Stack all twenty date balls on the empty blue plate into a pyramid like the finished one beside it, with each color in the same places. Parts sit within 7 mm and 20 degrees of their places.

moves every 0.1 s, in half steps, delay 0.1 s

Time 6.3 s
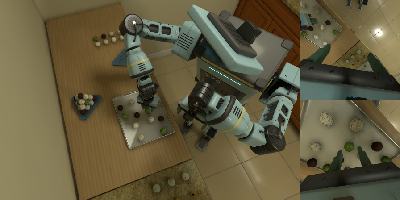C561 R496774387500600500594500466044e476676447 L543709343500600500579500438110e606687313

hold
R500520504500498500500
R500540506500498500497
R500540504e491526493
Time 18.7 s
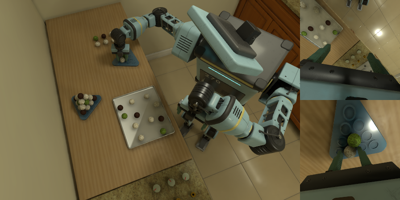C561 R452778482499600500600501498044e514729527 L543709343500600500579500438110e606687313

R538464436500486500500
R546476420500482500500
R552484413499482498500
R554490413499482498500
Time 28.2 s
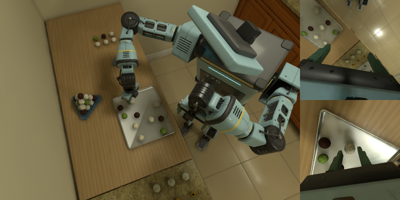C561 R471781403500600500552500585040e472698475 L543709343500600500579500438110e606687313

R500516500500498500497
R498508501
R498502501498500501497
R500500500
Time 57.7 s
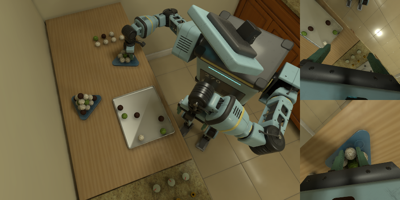C561 R468781489500600500498500400044e531735532 L543709343500600500579500438110e606687313

hold
hold
hold
hold
R500476496
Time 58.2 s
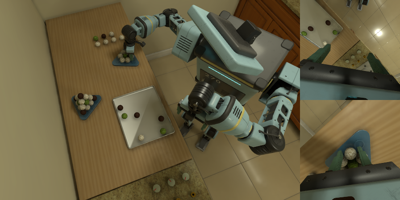C561 R468781489500600500498500400044e531735532 L543709343500600500579500438110e606687313

R499452485
R494448455
R488456425e435466486
R485470405500502500500e420448481
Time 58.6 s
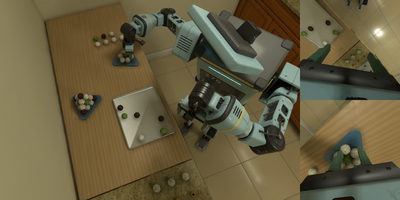C561 R466771480500600500498500400044e522731531 L543709343500600500579500438110e606687313

R485482394e412458467
R486490390500502500500e411466457
R486492390
R486498392
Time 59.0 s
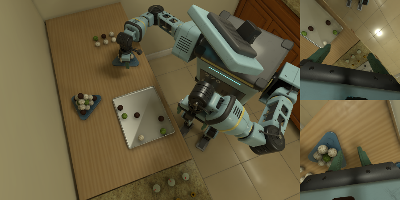C561 R463768457500600501496501400044e503722522 L543709343500600500579500438110e606687313

R484500391498502501500
R484504391
R486506392
R486506392498502501500
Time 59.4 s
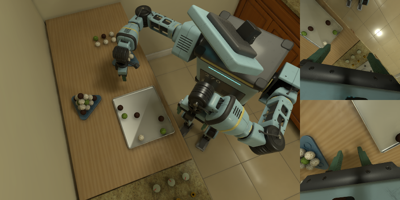C561 R460769430500600501495501400044e485710505 L543709343500600500579500438110e606687313

R484508392
R484512392
R484514392
R487514398498502501500e470474394
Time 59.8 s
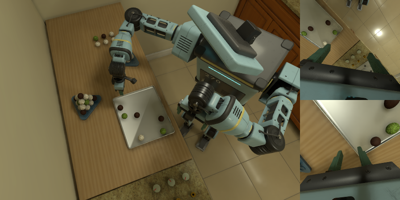C561 R457771409500600501494501400044e474699482 L543709343500600500579500438110e606687313

R489514410
R491514431
R492512452
R496506474
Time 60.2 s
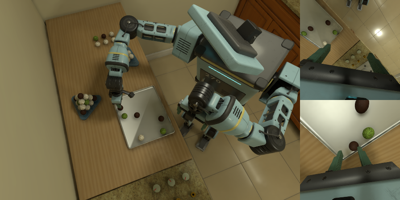C561 R455774394500600500493500400044e471696465 L543709343500600500579500438110e606687313

hold
R500500500
hold
hold
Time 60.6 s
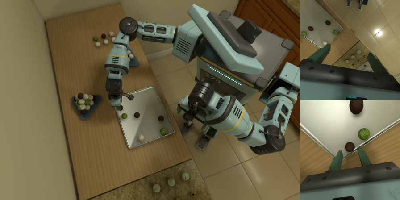C561 R454774392500600500493500400044e470696464 L543709343500600500579500438110e606687313

hold
R498522501
R499542503500500500497e498500484
R501542502
R499526498500500500497
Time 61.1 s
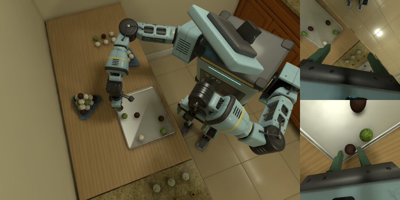C561 R454782393500600500493500400039e470697462 L543709343500600500579500439110e606688313

R499514498
R501508502500500500497
R501504502e500494496
R498502501500500500497
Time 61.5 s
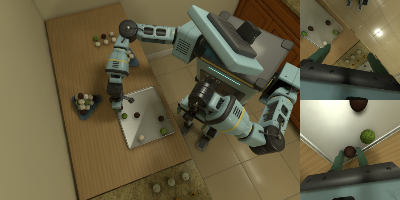C561 R454783393500600500493500400036e470697461 L543709343500600500579500438110e606687313

hold
R500500500500500500497
R502496499
R501478504
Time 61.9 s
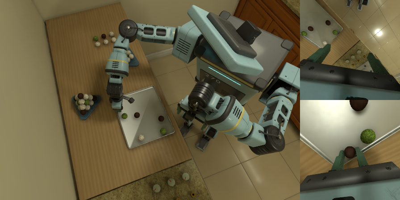C561 R454782393500600500493500400033e470696461 L543709343500600500579500438110e606687313

R503458514500502500500
R508454542500506500500
R512460570500512500500
R515470590500514500500
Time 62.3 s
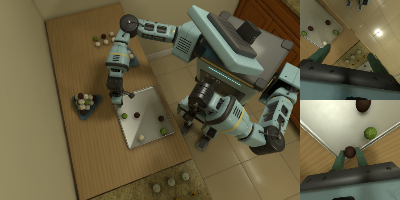C561 R456774401500600500488500401032e472694472 L543709343500600500579500438110e606687313

R518478596500514500500
R518486598502516499500
R516488599502516499500
R517490601502514499500
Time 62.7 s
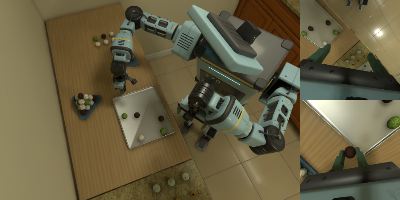C561 R460770422500600500477500403032e479704496 L543709343500600500579500438110e606687313

R517494601502514499500
R517496601502514499500e568582581
R518498602502514499500e575574572
R518498602502514499500e580568564
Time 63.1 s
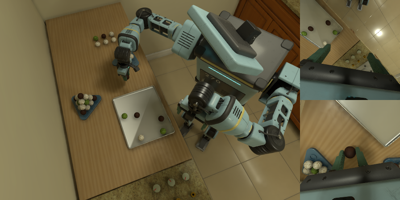C561 R464769444500600500467500406032e494722514 L543709343500600500579500438110e606688313

R518500602502516499500e584558558
R518504602502516499500e583530554
R517506601502514499500e582508552
R514506593502514499500e578496547
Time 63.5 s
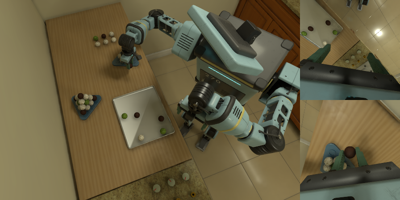C561 R468769468500600500455500410032e513730526 L543709343500600500579500438110e606688313

R513508585500514500500e572496537
R511512567500512500500e559506525
R509510546502510499500
R505504524
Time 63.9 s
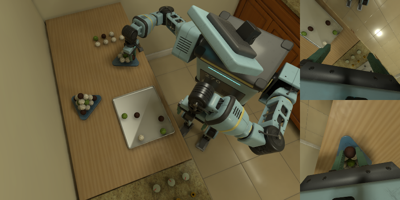C561 R470771481500600500448500415032e526731532 L543709343500600500579500438110e606688313

R501502508
hold
hold
R500524500
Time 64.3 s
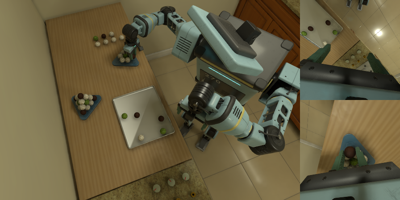C561 R470772481500600500448500415032e526731532 L543709343500600500579500438110e606688313

R500544500
R497540499
R499528498
R500516500
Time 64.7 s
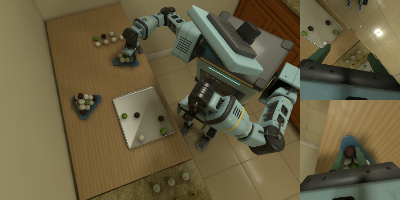C561 R470780481501600501448501415032e527732532 L543709343500600500579500438110e606688313

R500508500
R500504500
R500502500500500500511
hold
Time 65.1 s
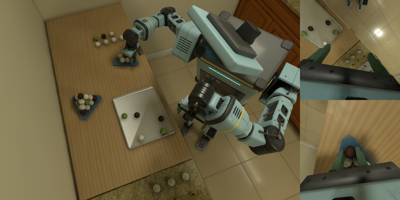C561 R470781481500600500448500415043e527732532 L543709343500600500579500438110e606688313

hold
hold
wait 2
R500478496
R500456489
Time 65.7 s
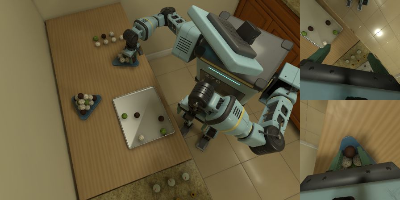C561 R470779481500600500448501415043e527732532 L543709343500600500579500438110e606688313

R502450461498494501500
R503456430500488500500
R502468411500486500500e428476474
R505480402500486500500e421468468
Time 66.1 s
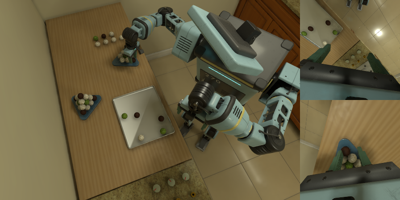C561 R471770471500600500453500412043e516729528 L543709343500600500579500438110e606687313

R506488399500486500500
R506494399500486500500
R508496398498486501500
R508498398498486501500
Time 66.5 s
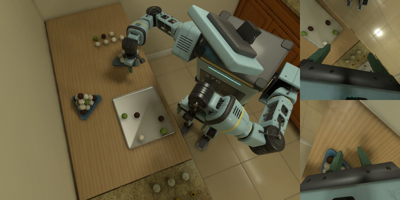C561 R472768449500600501463501407043e498721518 L543709343500600500579500438110e606687313

R510500398500486500500
R510502398500486500500
R508504398497486499500
R508506398497486499500
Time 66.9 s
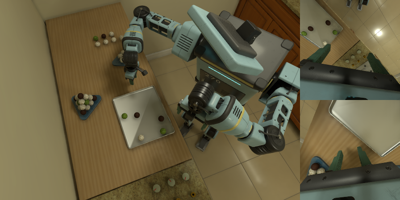C561 R474769424500600501474501403043e481707500 L543709343500600500579500438110e606687313

R510508398498486501500e454448396
R512508397498486501500
R513510399498486501500
R511512399498486501500
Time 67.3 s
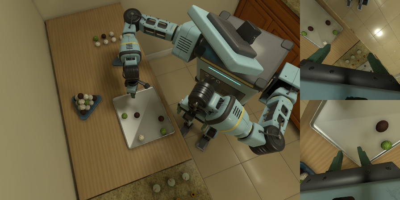C561 R476770405500600501483501401043e472696476 L543709343500600500579500438110e606687313

R512514408497484499500
R513514416499486498500
R509512434500488500500
R506510455498490501500
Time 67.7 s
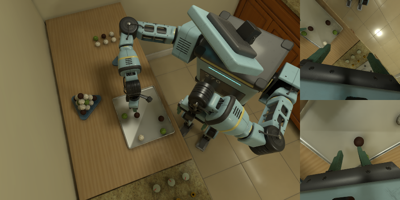C561 R479774384500600501495501400043e471693455 L543709343500600500579500438110e606687313

R504506477498494501500
R500502494
hold
hold
